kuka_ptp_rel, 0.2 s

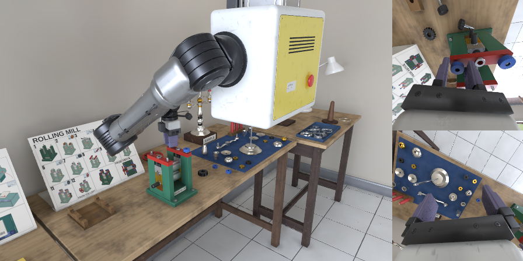R joints -42 121 12 125 96 -71 12, 326 -422 320, -31 -21 -93, -57 82 0, 94. L joints 52 14 -75 98 54 -99 149, 436 -16 202, 0 0 -100, -95 31 0, 34. Torso joints 488. Base. Camera -376 710 625, 64 -70 -32, -74 -67 -2

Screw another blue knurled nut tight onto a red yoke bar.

R: PTP_REL {A1 0.11, A2 -0.09, A3 -0.12, A4 0.08, A5 -0.07, A6 -0.05, A7 0.00}
L: PTP_REL {A1 -0.08, A2 -0.04, A3 -0.02, A4 0.08, A5 0.00, A6 -0.03, A7 0.29}
